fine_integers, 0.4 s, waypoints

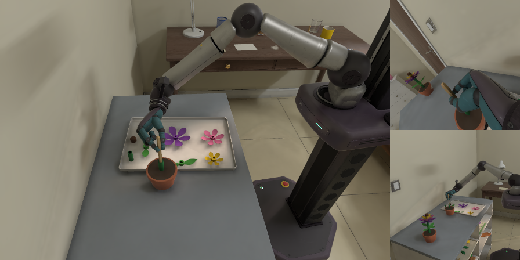R 671 53 971, -30 86 -42, 94 33 0, 0, tips 14 37 124, 16 54 126, 6 45 63, -10 43 56, -22 42 51. Base. Camera 672 592 1533, -15 -72 -68, -98 19 2
67118,5288,97138,-12091,-17058,-7686,0,1383,3651,12392,1622,5388,12601,631,4468,6301,-975,4251,5587,-2212,4211,5110,0,0,0

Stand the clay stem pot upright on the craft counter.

66811,6095,97277,-14558,-15670,-9281,8,1886,5090,11882,1899,3596,11826,629,4421,6322,-989,4200,5636,-2182,4211,5109,0,0,0
